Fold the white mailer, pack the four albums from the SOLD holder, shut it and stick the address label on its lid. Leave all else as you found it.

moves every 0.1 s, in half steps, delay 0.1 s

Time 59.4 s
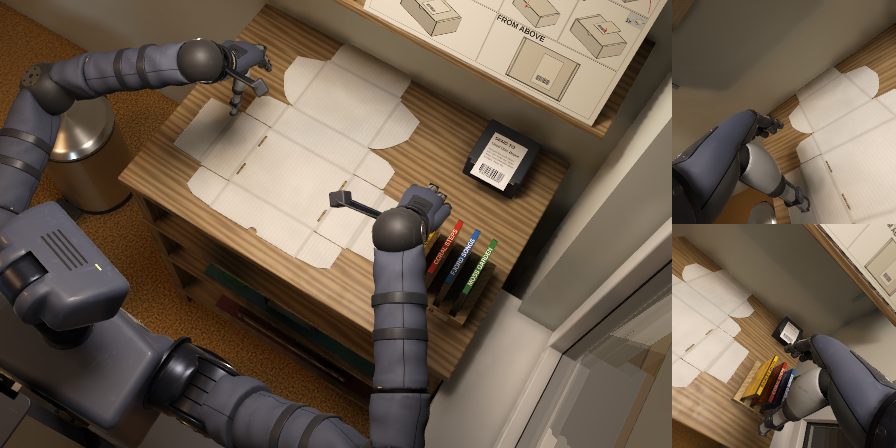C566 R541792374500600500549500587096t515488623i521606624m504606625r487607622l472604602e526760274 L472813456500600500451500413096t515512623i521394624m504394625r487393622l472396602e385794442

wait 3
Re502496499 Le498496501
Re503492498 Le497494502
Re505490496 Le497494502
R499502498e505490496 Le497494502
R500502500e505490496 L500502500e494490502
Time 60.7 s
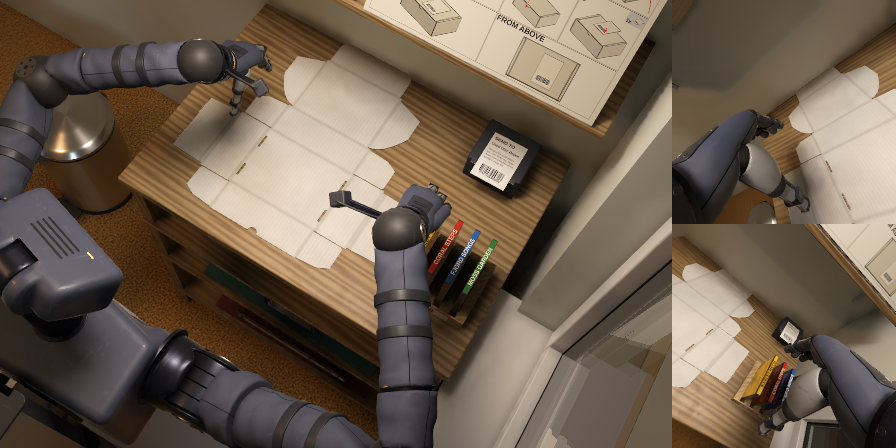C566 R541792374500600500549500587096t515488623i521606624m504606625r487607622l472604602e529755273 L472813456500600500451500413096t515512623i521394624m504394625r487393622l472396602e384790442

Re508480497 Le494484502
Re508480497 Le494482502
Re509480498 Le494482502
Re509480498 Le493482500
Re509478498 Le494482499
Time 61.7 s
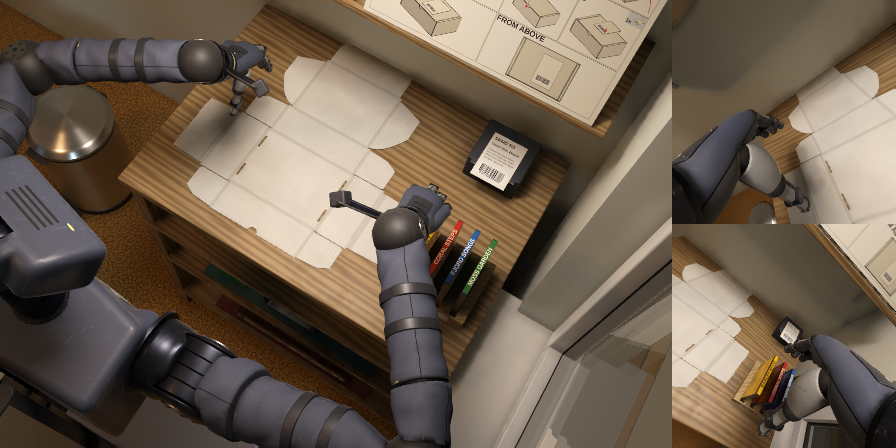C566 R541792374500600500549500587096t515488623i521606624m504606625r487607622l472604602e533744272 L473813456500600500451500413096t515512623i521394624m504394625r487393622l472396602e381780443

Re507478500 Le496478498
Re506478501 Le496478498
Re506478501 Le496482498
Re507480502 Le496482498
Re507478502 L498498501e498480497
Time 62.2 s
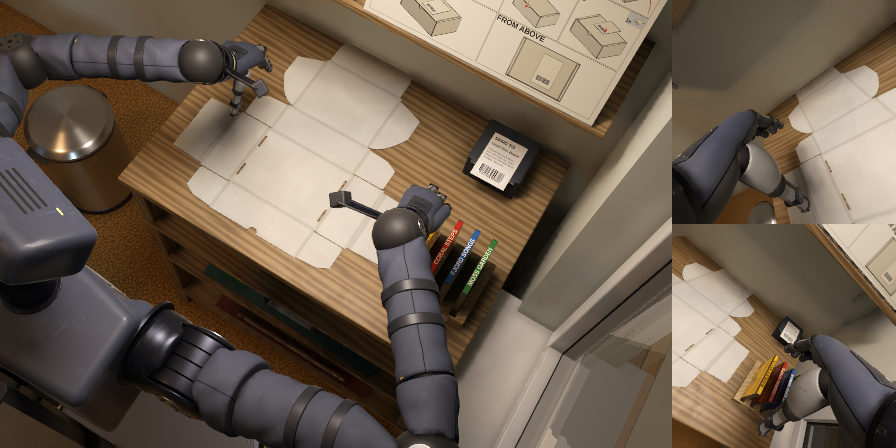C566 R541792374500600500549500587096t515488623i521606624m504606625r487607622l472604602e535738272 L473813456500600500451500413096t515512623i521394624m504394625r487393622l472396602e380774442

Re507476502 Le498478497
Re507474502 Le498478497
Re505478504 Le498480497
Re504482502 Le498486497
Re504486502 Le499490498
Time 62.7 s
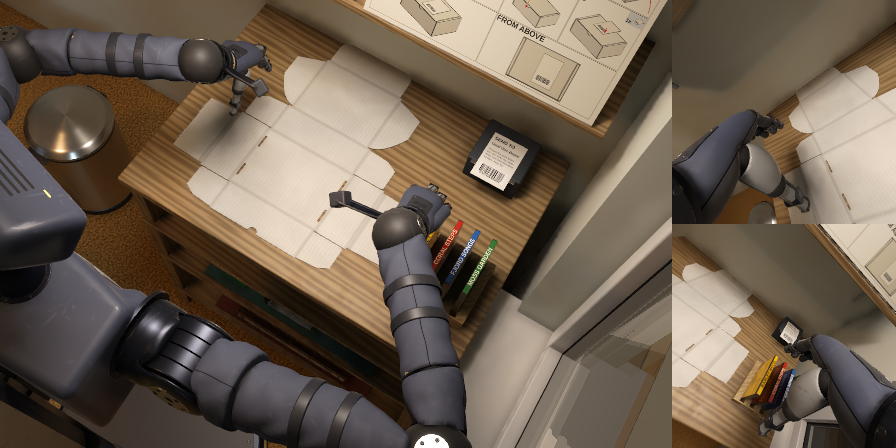C566 R541792374500600500549500587096t515488623i521606624m504606625r487607622l472604602e536732273 L472813456500600500451500413096t515512623i521394624m504394625r487393622l472396602e379769441

R500498500e501488502 Le500490497
Re502490499
hold
R500498500 L500498500
hold
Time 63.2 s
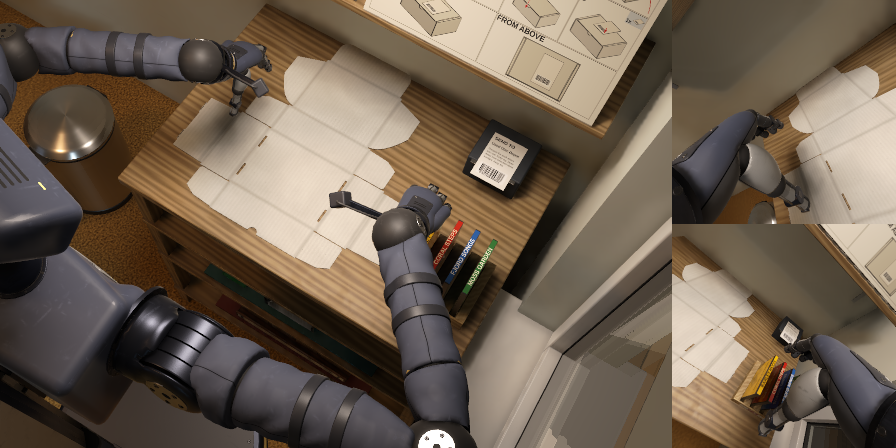C566 R541792374500600500549500587096t515488623i521606624m504606625r487607622l472604602e537729273 L472813456500600500451500413096t515512623i521394624m504394625r487393622l472396602e379767441

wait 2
B501500502
B504500511
B510500527
R499500506 L498502504 B517501545
R497500510 B523501558
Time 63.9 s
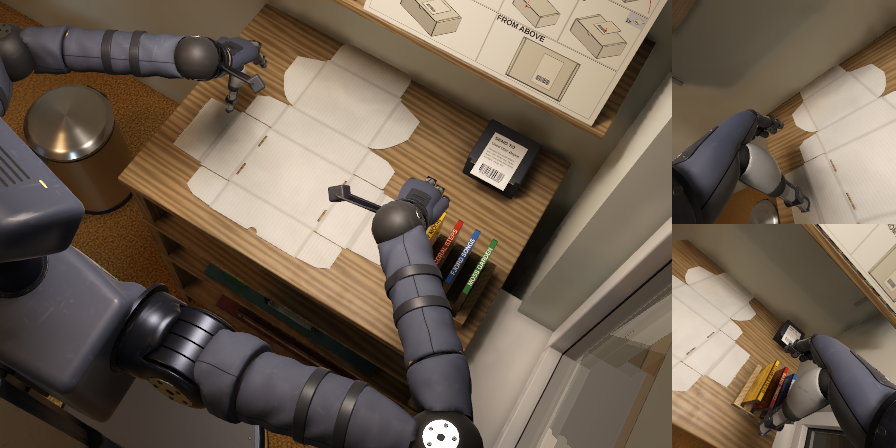C566 R540792379500600500546500589096t515488623i521606624m504606625r487607622l472604602e539729279 L469812459500600500454500411096t515512623i521394624m504394625r487393622l472396602e376767441

L496504508 B526501565
R496500505 B526502566
B524502564
B521501553
B515501537
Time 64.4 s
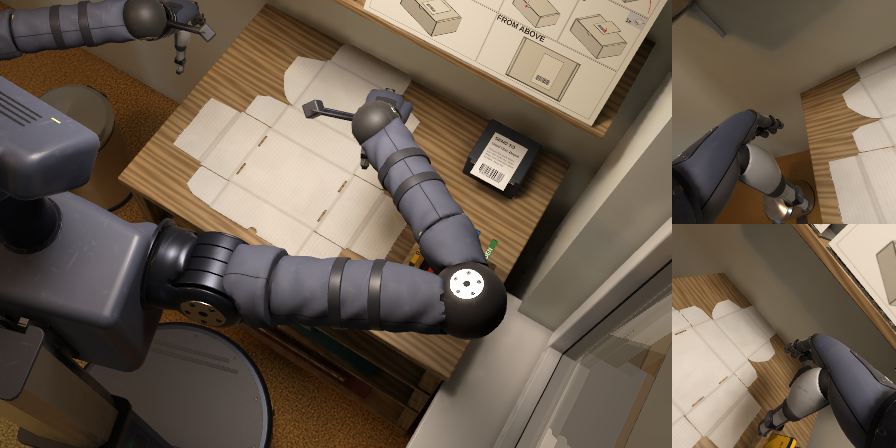C566 R527792422500600500524500597096t515488623i521606624m504606625r487607622l472604602e550728324 L439813483500600500476500403096t515512623i521394624m504394625r487393622l472396602e353767443

R502498496 B508500521
R505498494 L504498495 B503500503
L505496494 B501500484
B500500467
R503502498 L504498499 B500500451
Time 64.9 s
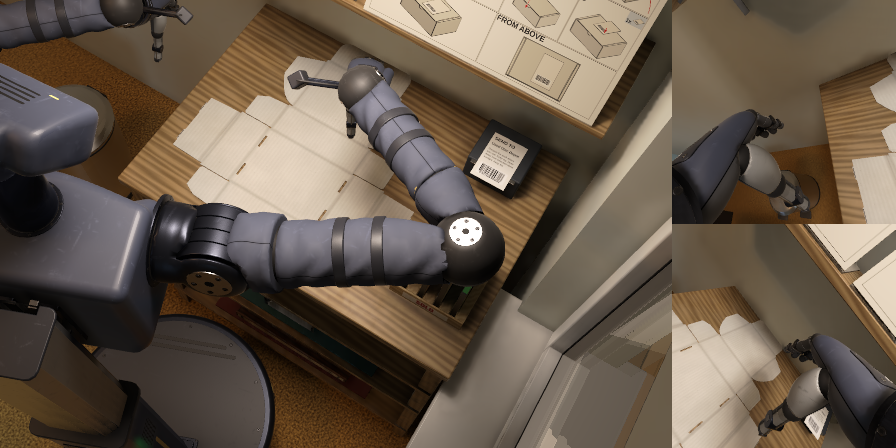C566 R523792432500600500519500598096t515488623i521606624m504606625r487607622l472604602e551728336 L431813488500600500481500402096t515512623i521394624m504394625r487393622l472396602e348767444

R503502498 B501500440
L504500499 B502500433
B502500431
B501500433
R499498498 B501500440
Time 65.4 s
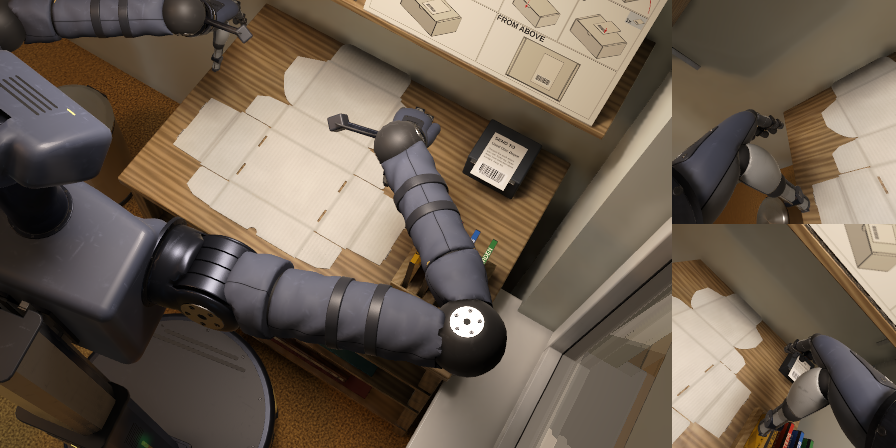C566 R541792406500600500540500592096t515488623i521606624m504606625r487607622l472604602e548729305 L465813481500600500460500408096t515512623i521394624m504394625r487393622l472396602e373767456

B501500452
R498498501 B501500467
R498500504 L497500502 B501500484
L495500504
R496498505 L494500505
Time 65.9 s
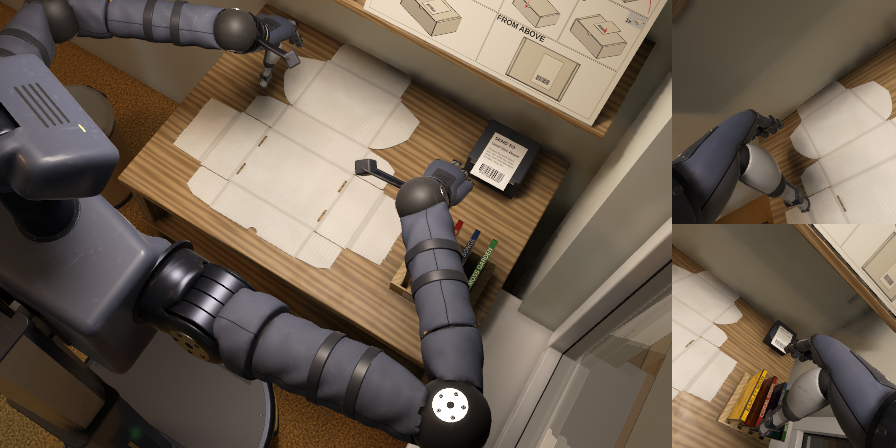C566 R551792385500600500554500584096t515488623i521606624m504606625r487607622l472604602e541729285 L487813471500600500446500416096t515512623i521394624m504394625r487393622l472396602e393767461

hold
R500500500
hold
hold
hold
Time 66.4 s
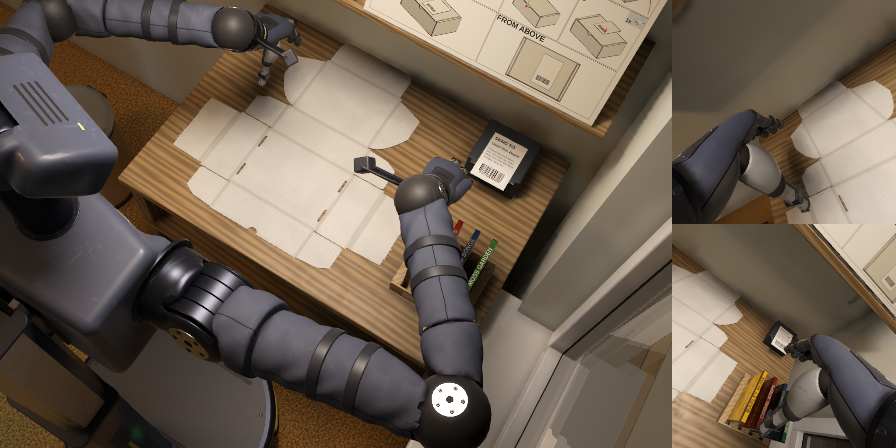C566 R550792386500600500553500585096t515488623i521606624m504606625r487607622l472604602e542728286 L486813472500600500447500415096t515512623i521394624m504394625r487393622l472396602e392767461

hold
hold
Li499500500m500510500r500504501
Li497500500m500534493r500524499l501512505
Li495500500m501554471r501557481l504543504
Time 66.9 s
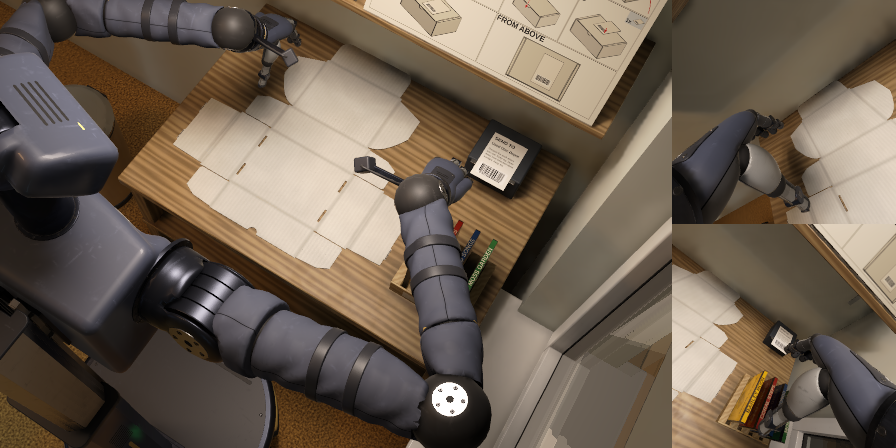C566 R550792386500600500553500585096t515488623i521606624m504606625r487607622l472604602e542729286 L486813472500600500447500415096t515512623i521394624m504397625r488394622l472396602e392767461

Lm502547457r502558455l507562480
Li497500500m502524463r503535451l505547455
Lr501509469l502519458
Lm500502493l500501480
Lm500500495r500500495l501499493
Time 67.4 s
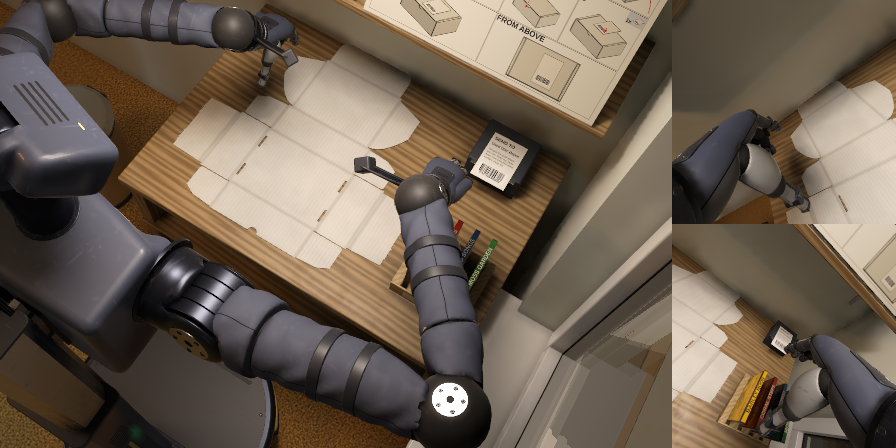C566 R550792386500600500553500585096t515488623i521606624m504606625r487607622l472604602e542729286 L486813472500600500447500415071t515512623i515395624m506456579r490460572l478462567e392767461

Lr500499497l500499497
Ri499500500m500490500r500497501 Lm500500498r500500498l501500498
Ri497500500m500466493r500476499l501488505 Lr500500499
Ri495500500m501446471r501442481l505457504
Ri495500500m502453457r502442455l507438480
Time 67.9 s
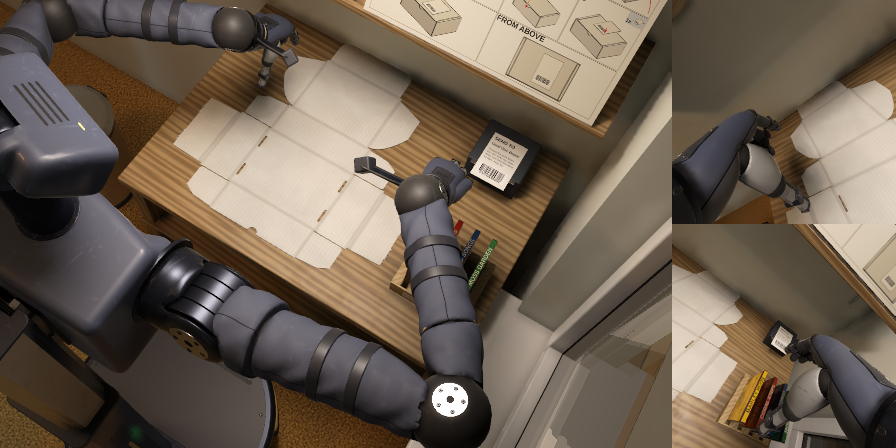C566 R550792386500600500553500585095t515488623i520606624m504591624r487598623l472601604e542729286 L486813472500600500447500415072t515512623i515395624m506456574r490460566l479461560e392767461

Rm501476463r503465451l505453456
Rl502481459
Rm501498493l500499478
Rm501499495l501500495
Rr500501496l501501497
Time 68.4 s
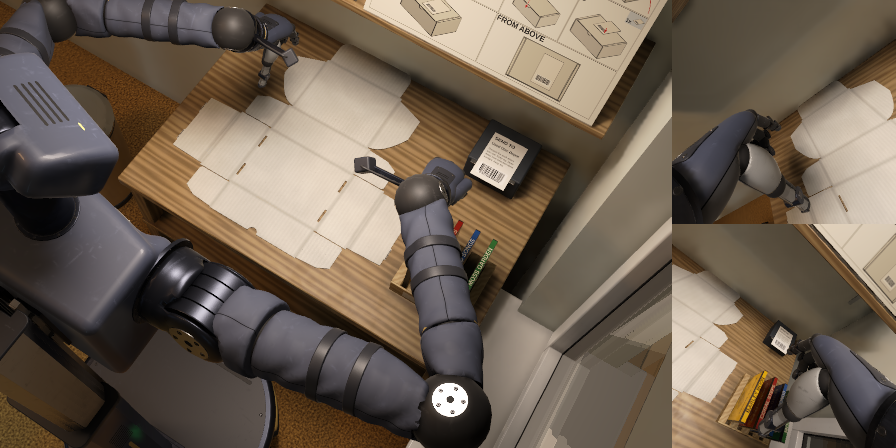C566 R550792386500600500553500585072t515488623i515605624m506544578r490539570l478538563e542729286 L486813472500600500447500415071t515512623i515395624m506456574r490460566l479461560e392767461

Rm500500498
Rl500500498
Rl500500499
hold
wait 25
Re504530495
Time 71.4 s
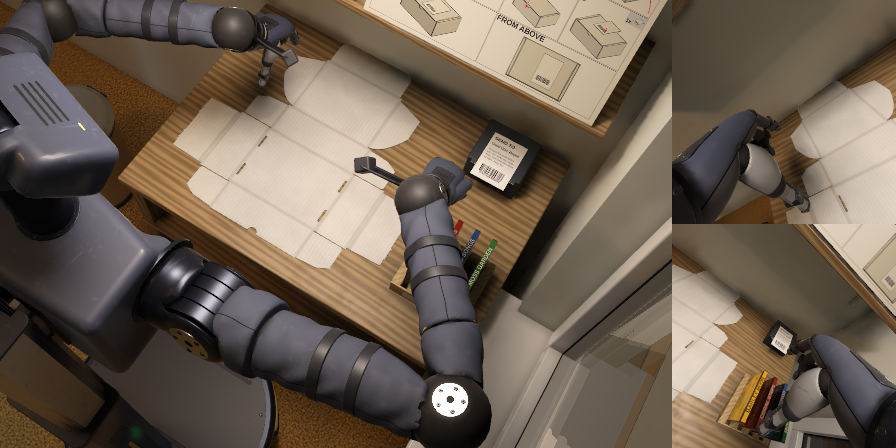C566 R550792386500600500553500585071t515488623i515605624m506543574r490540566l479539560e542729286 L486813472500600500447500415071t515512623i515395624m506456574r490460566l479461560e392767461

Re507556492
Re506556491
Re503540498
Re503530500
hold
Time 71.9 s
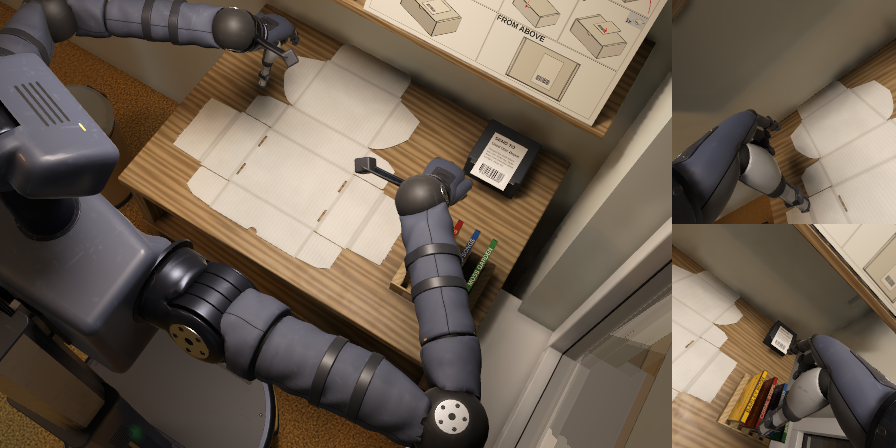C566 R551792386500600500553500585071t515488623i515605624m506543574r490540566l479539560e543739285 L486813472500600500447500415071t515512623i515395624m506456574r490460566l479461560e392767461

Re503514500
hold
hold
Re503508500
hold
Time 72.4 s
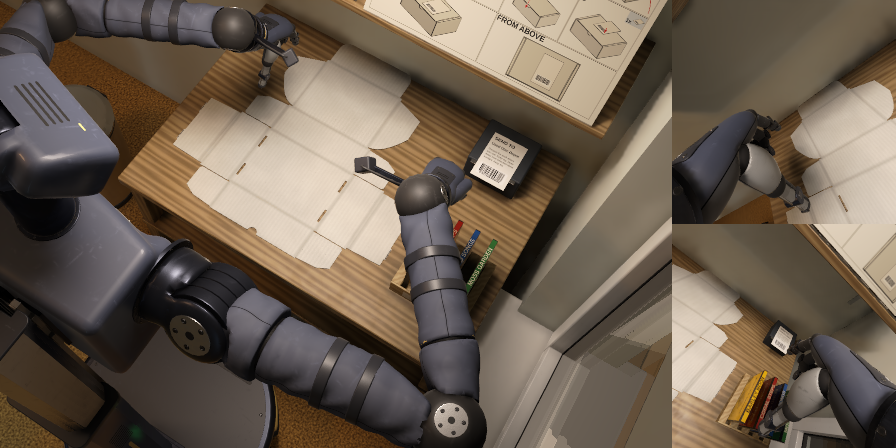C566 R551792386500600500554500584071t515488623i515605624m506543574r490540566l479539560e543742285 L486813472500600500447500415071t515512623i515395624m506456574r490460566l479461560e392767461

hold
hold
Re503502500
Re503504500
hold
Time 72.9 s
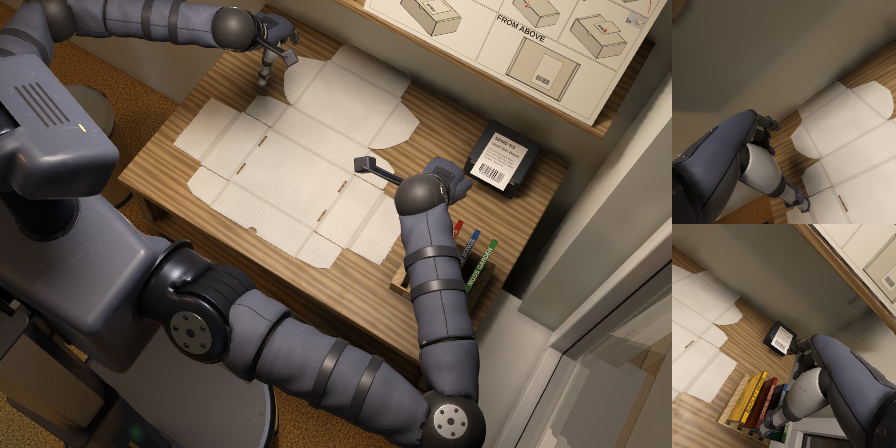C566 R550792386500600500553500585071t515488623i515605624m506543574r490540566l479539560e543743285 L486813472500600500447500415071t515512623i515395624m506456574r490460566l479461560e392767461

hold
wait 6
R502500499
R505504496
R508506491
R512508489498498501500
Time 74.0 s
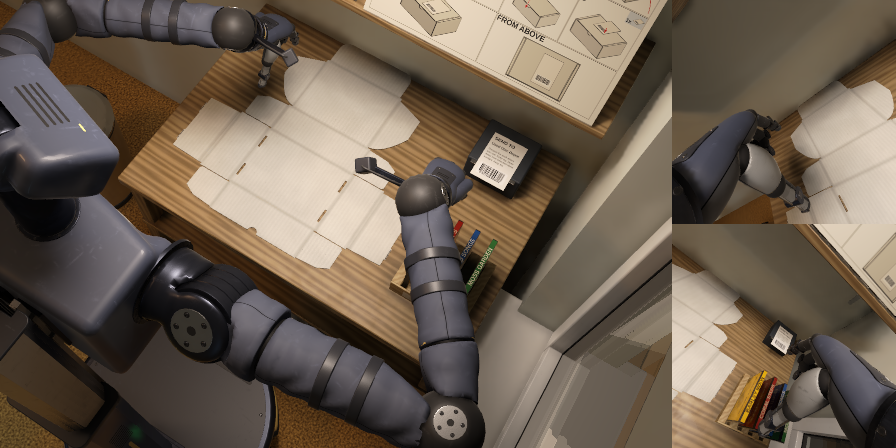C566 R551792386500600500553500585071t515488623i515605624m506543574r490540566l479539560e543744284 L486813472500600500447500415071t515512623i515395624m506456574r490460566l479461560e392767461

R513512488
R516516488500498503500
R516520488501496504500e492524489
R513522490501494504500e493534490 Le502502499
R510526493501492504500e492542493
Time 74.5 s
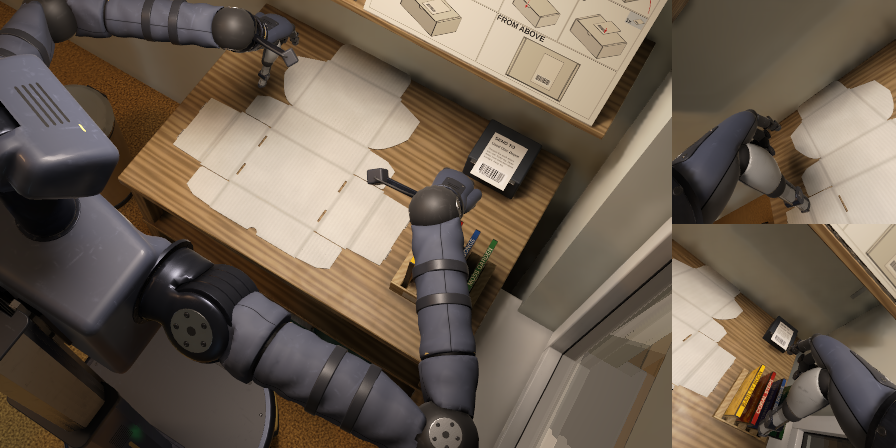C566 R555796383498600499552502586071t515488623i515605624m506543574r490540566l479539560e541749281 L486813472500600500447500415071t515512623i515395624m506456574r490460566l479461560e392767461

R506530501502488506500e496542501
R500536507502486506500e498546507
R498534514502486506500e499546508
R490534523505482506500e499550516
R483534530506478505500e501548522
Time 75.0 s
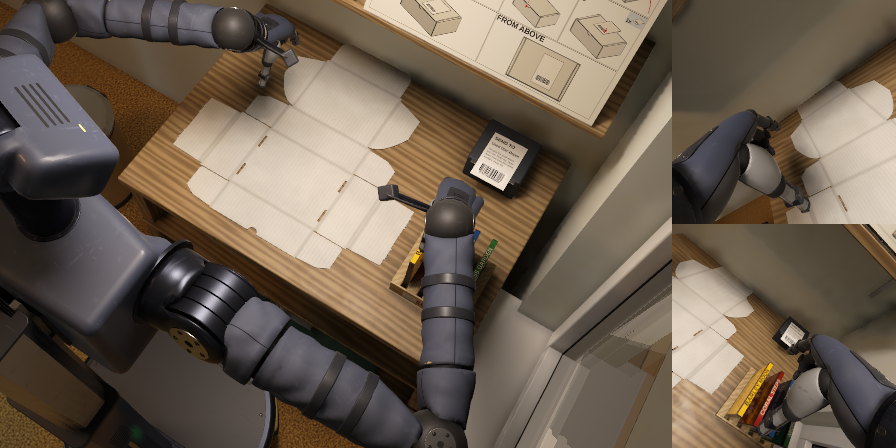C566 R556804384493600500542503591071t515488623i515605624m506543574r490540566l479539560e540760282 L486813472500600500447500415071t515512623i515395624m506456574r490460566l479461560e392767461

R479534538505476504500e505546529
R473530548504474502500e509542538
R468526554506472501500e510538543
R465522557507470500500e511532547
R463518558506468498500e512524549
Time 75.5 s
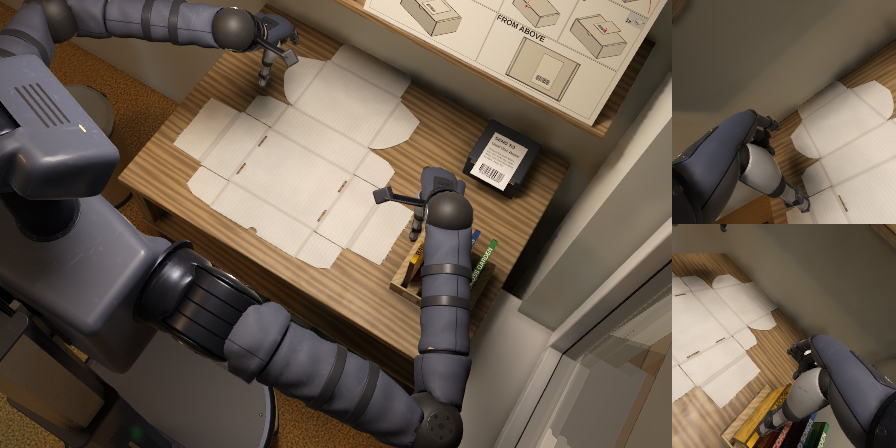C566 R549813395489599502520500598071t515488623i515605624m506543574r490540566l479539560e541772291 L486813472500600500447500415071t515512623i515395624m506456574r490460566l479461560e392767461

R462512559508470497500e511518552
R462508556506470495500e511514552
R464506552505472494500e512508549
R467502550504474492500e512502549
R470500543504476492500e511498544
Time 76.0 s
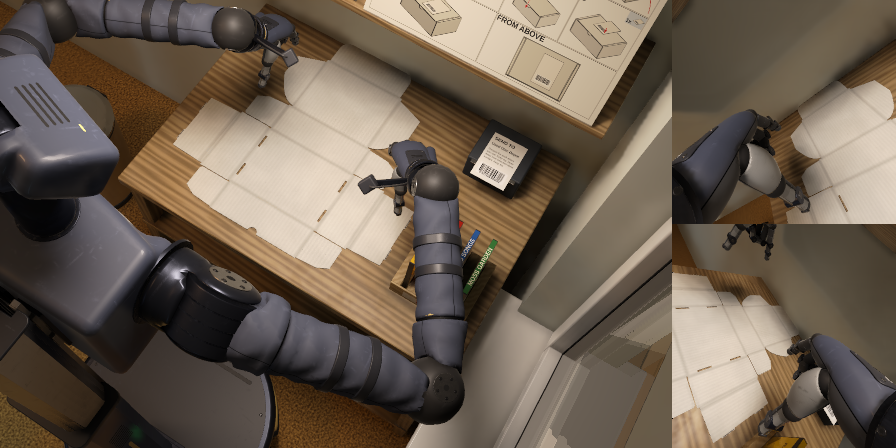C566 R539816410492600505492495600071t515488623i515605624m506543574r490540566l479539560e544777305 L486813472500600500447500415071t515512623i515395624m506456574r490460566l479461560e392767461

R475500537504478492500e509498538
R479500528502482493500e507496532
R482498523502486496500e505496526
R488498517502490496500e503496518
R493498510e502498509
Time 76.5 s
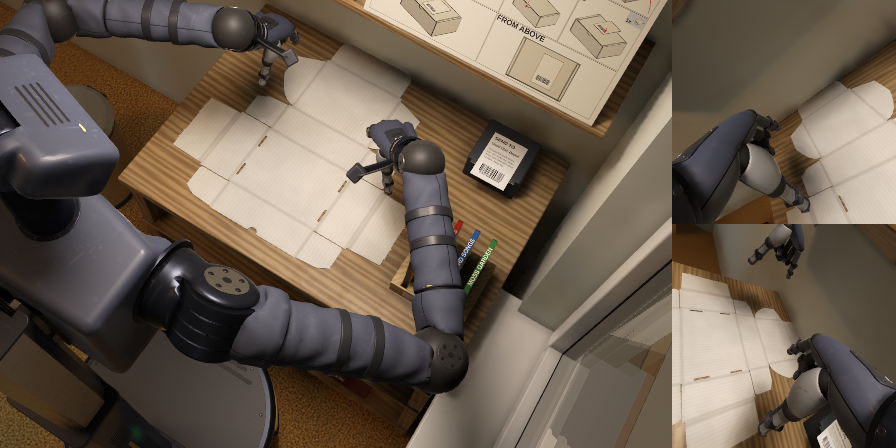C566 R533816419497600506473493596071t515488623i515605624m506543574r490540566l479539560e546776315 L486813472500600500447500415071t515512623i515395624m506456574r490460566l479461560e392767461

hold
hold
hold
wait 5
R503522508500490500500t500505502i500489502 L492514493500516500500
R506542515500480500500t500512501i500482498 L485528486500530500500
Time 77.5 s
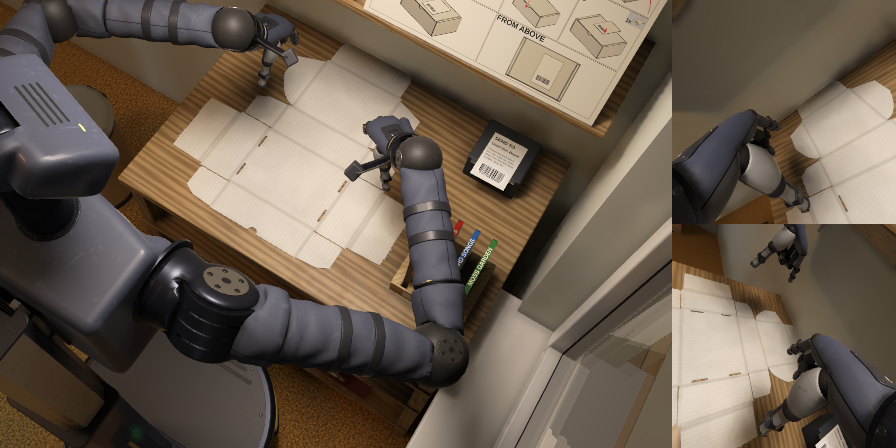C566 R532816420498600507471493595071t515488623i515605624m506543574r490540566l479539560e547776316 L486813472500600500447500415071t515512623i515395624m506456574r490460566l479461560e392767461

R508554521501476502500t500511501i500485496 L481534484500536500500
R508552521503476500500t500510499i500488487 L481532484500536500500
R507552520503476500500t500510493i501490485 L481534482500536500500
R509552518500476500500t500512486i500496492 L483532480499538498500e462504503
R509552518500476500500t501511487i500501500 L482534483499538498500
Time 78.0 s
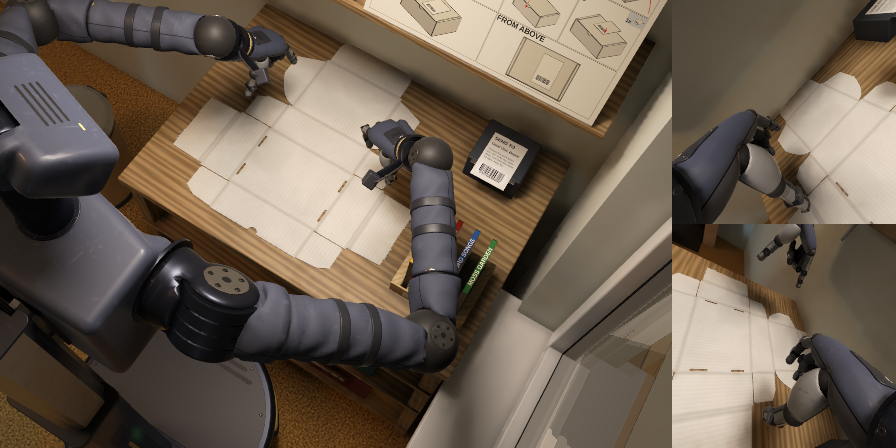C566 R534829425496600507452492587041t515505623i515580612m506543574r490540566l479539560e544782323 L482821468500600500423500436071t515512623i515395624m506456574r490460566l479461560e382771461

R510552520503476500500t500507500i501494497m500500499r500500499l500500499 L481534484500536500500
R510552520503478500500t499499501i500498497m500501500r500501500l500500501 L480534483500536500500
R510552520500478500500t500501496i500501500r500501500l500500501 L481532484500536500500
R509550518500476500500t500501492i500503500r500500501 L482532483500536500500
R508550521502476499500 L482534483500536500500
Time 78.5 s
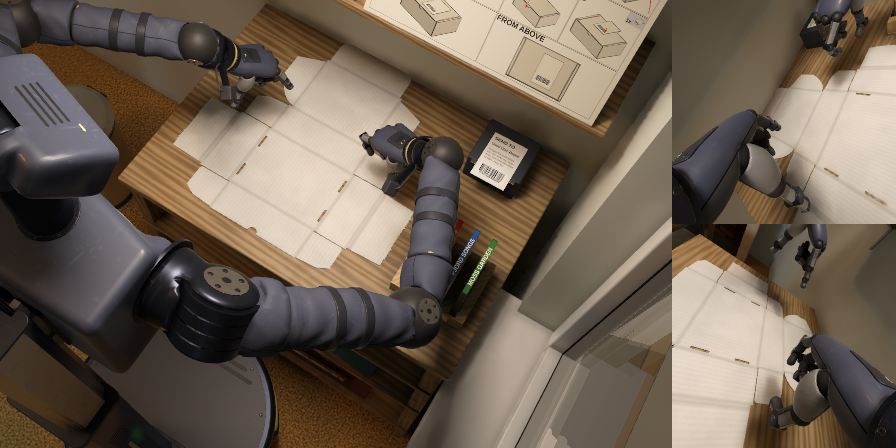C566 R536843430493600507435491575031t516514613i516578609m506544574r490541566l479539560e540789335 L477830463500600501406500465071t515512623i515395624m506456574r490460566l479461560e374772461

R508552521503476500500l500500499 L482534483499536498500
R509550518503478500500m500499500r500500499 L481534484498536501500
R506530511500486500500 L481534484498536501500
L482532483500538500500e496496501
L481532482500538500500
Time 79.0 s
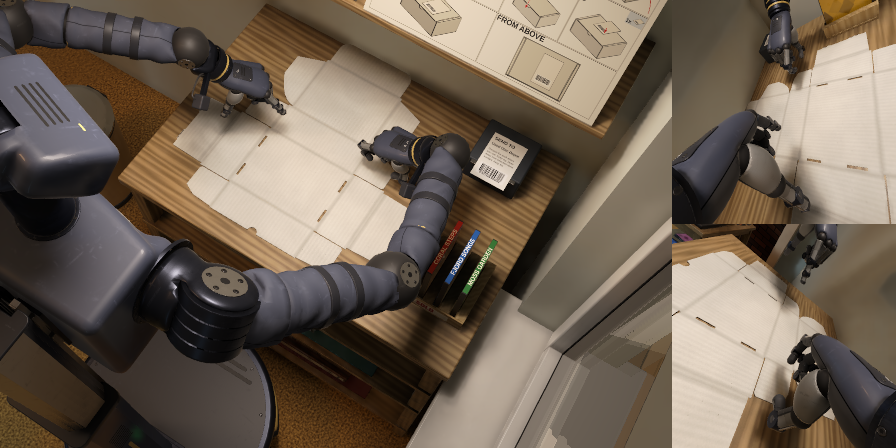C566 R538855435491599506421489561030t516516607i516578608m506543574r490540566l479539559e533791351 L472839458500600500400500498071t515512623i515395624m506456574r490460566l479461560e370773461

L482530483502536499500
L482532483500536500500
L481534484500536500500
L482534483500538500500
L484530482500536500500
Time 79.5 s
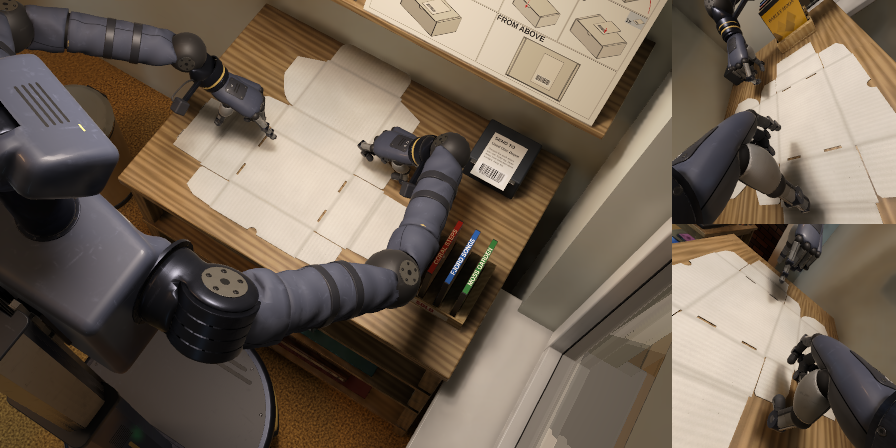C566 R538855435491599506421489561030t516516607i516579608m506543574r490540566l479539559e533791351 L467848454500600500405500531071t515512623i515395624m506456574r490460566l479461560e370775460

L490518487500522500500
hold
L498502501
hold
R500502500 L500506500
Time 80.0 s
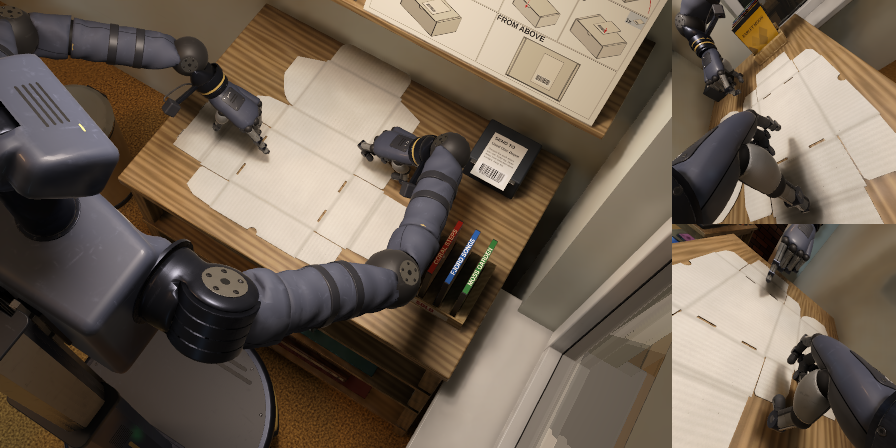C566 R538855435491599506421489561030t516516607i516579608m506543574r490540566l479539559e533791351 L465852451500600500412500547071t515512623i515395624m506456574r490460566l479461560e371778459

R504522502 L501534502
R506538505 L504564502
R505530504 L504564502e518530487
L501542502e514518492
L500520500e506508495
